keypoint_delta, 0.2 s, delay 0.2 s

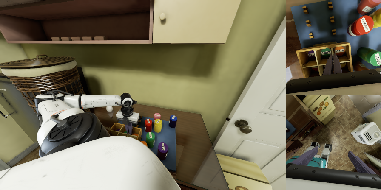R 303 190 -191, 0 100 0, 42 0 -91, 128. L -88 524 431, 0 100 1, 96 0 -28, 3. Base. Head 65 29. Camera 582, 0 48 88, 100 0 0

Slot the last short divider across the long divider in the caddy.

R500500502501500499501499499 L500501501524500491476500505 B500500500 E499500
